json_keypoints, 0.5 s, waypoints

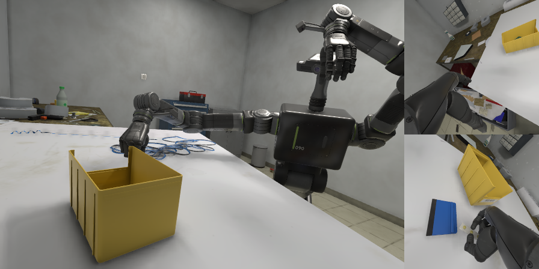R 567 -576 41, -1 1 -100, 97 22 -1, 4, tips 18 33 107, 18 59 108, 6 45 63, -10 42 56, -22 42 51. L 434 -57 369, 0 0 -100, -100 0 0, 96, tips 15 12 123, 21 -106 124, 4 -106 125, -13 -107 122, -28 -104 102. Camera 1165 -204 278, -95 -27 -17, -29 95 11
{"right": {"points": [568.3, -576.5, 160.7, 555.4, -578.4, 40.8, 579.0, -573.0, 40.6], "thumb": [18.0, 32.6, 106.6], "index": [18.1, 59.1, 108.4], "middle": [6.2, 44.6, 63.2], "ring": [-9.7, 42.2, 56.1], "little": [-21.9, 41.6, 50.7]}, "left": {"points": [433.9, -57.0, 489.4, 376.3, -56.8, 369.2, 492.3, -56.6, 369.5], "thumb": [15.0, 12.0, 123.1], "index": [21.1, -105.7, 124.2], "middle": [4.0, -106.2, 125.3], "ring": [-12.5, -106.9, 121.5], "little": [-28.1, -104.4, 102.2]}}

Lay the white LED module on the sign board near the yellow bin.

{"right": {"points": [645.4, -595.8, 154.9, 635.6, -594.4, 34.9, 655.4, -597.3, 35.0], "thumb": [17.6, 38.8, 103.2], "index": [19.5, 51.6, 104.7], "middle": [6.2, 44.6, 63.1], "ring": [-9.7, 42.4, 55.9], "little": [-21.6, 41.6, 50.7]}, "left": {"points": [433.8, -57.1, 489.5, 376.2, -56.9, 369.3, 492.2, -56.7, 369.7]}}
